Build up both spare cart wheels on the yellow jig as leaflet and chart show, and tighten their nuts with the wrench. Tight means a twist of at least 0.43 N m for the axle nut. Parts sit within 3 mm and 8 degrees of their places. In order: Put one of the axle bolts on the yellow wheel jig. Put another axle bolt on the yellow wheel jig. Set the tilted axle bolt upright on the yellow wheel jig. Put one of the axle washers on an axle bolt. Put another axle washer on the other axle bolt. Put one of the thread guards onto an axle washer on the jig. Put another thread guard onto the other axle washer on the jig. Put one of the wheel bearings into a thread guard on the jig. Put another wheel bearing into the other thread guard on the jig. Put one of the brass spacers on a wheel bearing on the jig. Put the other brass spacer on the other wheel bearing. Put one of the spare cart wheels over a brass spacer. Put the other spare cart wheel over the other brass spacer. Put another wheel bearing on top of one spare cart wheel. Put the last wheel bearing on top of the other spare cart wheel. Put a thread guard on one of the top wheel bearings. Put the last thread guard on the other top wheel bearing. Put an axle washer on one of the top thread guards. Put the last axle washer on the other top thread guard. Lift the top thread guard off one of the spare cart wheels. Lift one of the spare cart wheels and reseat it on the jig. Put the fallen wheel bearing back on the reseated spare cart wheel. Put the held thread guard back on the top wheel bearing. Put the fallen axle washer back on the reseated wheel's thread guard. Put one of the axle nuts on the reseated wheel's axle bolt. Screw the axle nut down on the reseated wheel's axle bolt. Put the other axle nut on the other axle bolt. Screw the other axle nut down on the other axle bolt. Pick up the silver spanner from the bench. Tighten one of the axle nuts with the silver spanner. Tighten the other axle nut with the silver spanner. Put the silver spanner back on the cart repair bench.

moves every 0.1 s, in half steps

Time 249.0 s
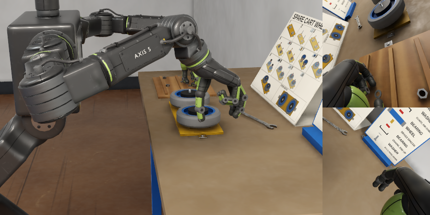C518 R527597527500600501593499536065t515507624i524587625m507587625r490540566l479539559e445570476 L522632702501600498454502589013t517473607i517434608m506456574r490460566l479461560e440580739

L500510500
L498504499
Li500499500
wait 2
Lt500495500i500504500
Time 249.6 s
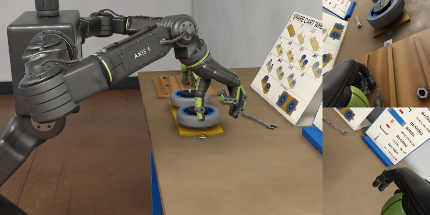C518 R527597527500600501593499536065t515507624i524587625m507587625r490540566l479539559e445570476 L522633701501600498454502589013t517473606i518433607m506456574r490460566l479461560e440580739

hold
Li500505500
Li500504500
Li500504500
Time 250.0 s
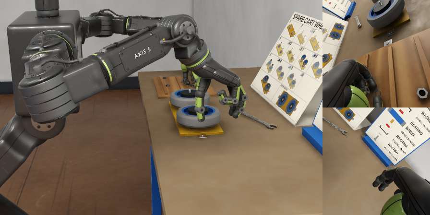C518 R527597527500600501593499536065t515507624i524587625m507587625r490540566l479539559e445570476 L522633701501600498454502589006t517468606i518439607m506456574r490460566l479461560e440580739

Lt500502501i500504501
Lt500504501i500504501
Lt500503500i500504500
R499498502 Li500505500
Li500505500
